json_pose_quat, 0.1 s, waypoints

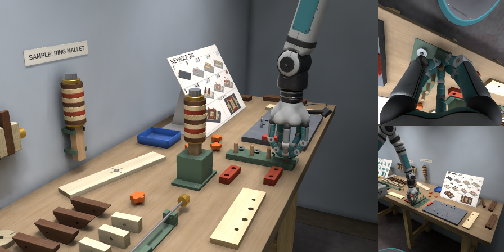R 409 -99 888, 0 0 -100, 50 87 0, 14, tips 0 -14 147, 15 -5 147, 9 13 147, -9 13 147, -14 -4 147. Base. Camera 206 933 1309, 42 -85 -32, -90 -44 -1
{"arm": {"position": [0.409, -0.099, 0.888], "rotation": [0.000, -0.258, -0.966, -0.001], "gripper": 0.014, "thumb": [0.000, -0.014, 0.147], "index": [0.015, -0.005, 0.147], "middle": [0.009, 0.013, 0.147], "ring": [-0.009, 0.013, 0.147], "little": [-0.014, -0.004, 0.147]}, "base": [0.000, 0.000, 0.000]}

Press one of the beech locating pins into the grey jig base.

{"arm": {"gripper": 0.000, "thumb": [0.000, -0.009, 0.147], "index": [0.009, -0.003, 0.147], "middle": [0.007, 0.010, 0.147], "ring": [-0.007, 0.010, 0.147], "little": [-0.009, -0.002, 0.147]}, "base": [0.000, -0.001, 0.001]}
